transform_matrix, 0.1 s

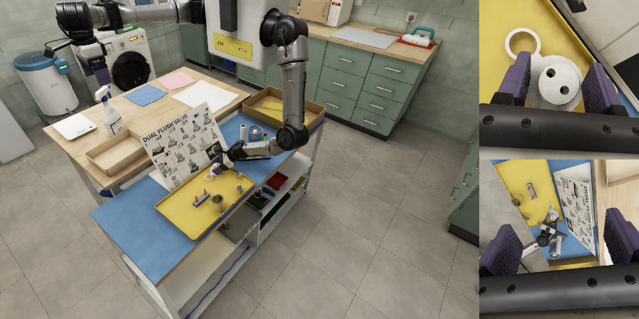R 596 -136 621, 4 3 -100, -8 -100 -4, 94. L 259 20 43, 55 -56 -63, -71 -70 1, 60. Base. Camera 912 732 1012, -55 -46 -69, -64 77 0
right matrix: 0.996 -0.078 0.041 0.596 -0.079 -0.996 0.034 -0.136 0.038 -0.037 -0.999 0.621; gripper: 0.094
left matrix: 0.443 -0.711 0.547 0.259 -0.441 -0.703 -0.557 0.020 0.780 0.005 -0.625 0.043; gripper: 0.060
base: 0.000 0.000 0.000

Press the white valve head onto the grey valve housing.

right matrix: 0.996 -0.078 0.041 0.595 -0.080 -0.996 0.034 -0.135 0.038 -0.037 -0.999 0.621
left matrix: 0.443 -0.711 0.546 0.259 -0.442 -0.703 -0.557 0.021 0.780 0.005 -0.626 0.043; gripper: 0.022
